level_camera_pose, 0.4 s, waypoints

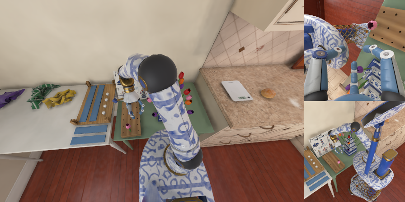R -104 561 290, 14 84 -53, 17 51 85, 51, tips 0 -33 147, 29 17 147, -29 16 147. Base. Camera 866, 0 82 57, 100 0 0
R474640322514584447517551585051t500500500i500500500m500500500 B500500500

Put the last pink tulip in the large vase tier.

R457661324512577437537556574051m501500500
